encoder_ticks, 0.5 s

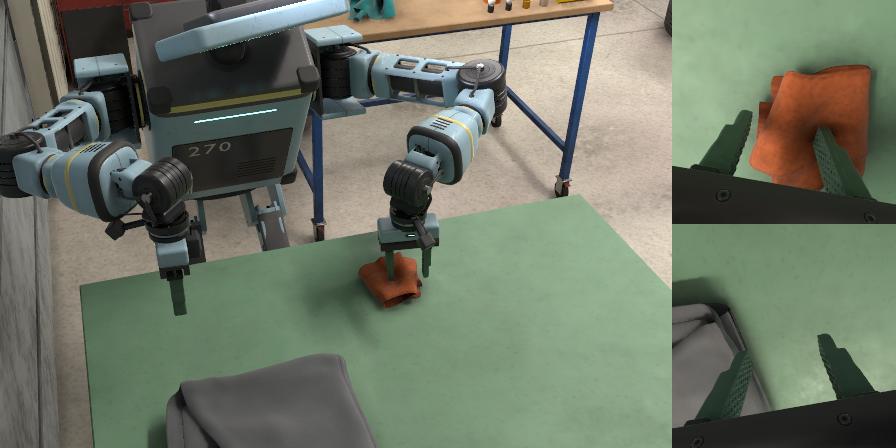R joints 133 33 -89 83 95 -95 -36, 598 -195 164, 9 -1 -100, -99 6 -9, 61. L joints 133 48 -108 106 93 -80 44, 511 256 36, 2 4 -100, -21 -98 -4, 58. Torso joints 350. Base. Camera 1702 -267 1091, -77 24 -59, 30 95 0
3559,2424,1034,2991,3124,963,1636,61,3559,2596,815,3253,3105,1136,2554,58,350,0,0,2048

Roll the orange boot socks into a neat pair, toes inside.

3558,2423,1034,2990,3123,963,1635,61,3551,2589,810,3251,3093,1138,2561,58,350,0,0,2048
